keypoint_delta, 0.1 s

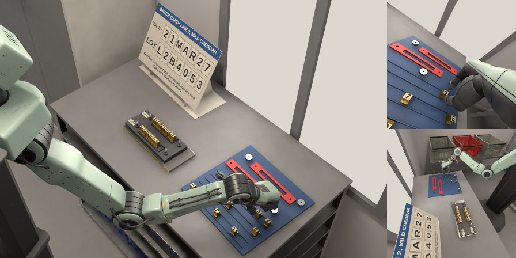R 213 1398 938, -1 100 1, 84 0 55, 9, tips 20 36 149, 21 76 150, 8 52 89, -13 49 80. Camera 2249, 0 73 68, 100 0 0

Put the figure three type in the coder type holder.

R498504502502500498502500498t500500499i500500499m500500500r500500500
